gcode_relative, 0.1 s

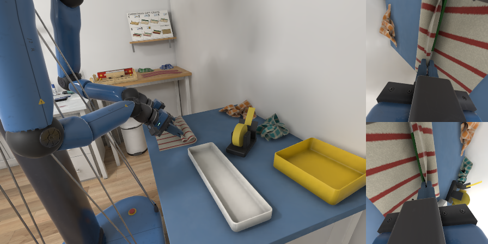R 392 -9 28, 74 4 -67, 67 2 74, 2. L 387 135 29, 74 2 -67, -67 -2 -74, 8. Base. Camera 275 -688 397, 18 89 -42, 97 -24 -10

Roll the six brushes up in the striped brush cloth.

T1 G91 G1 X-0.4 Y0.4 Z0.0 A0.0 B0.0 C0.0 S0.0
T2 G91 G1 X0.0 Y0.0 Z0.0 A0.0 B0.0 C0.0 S7.6
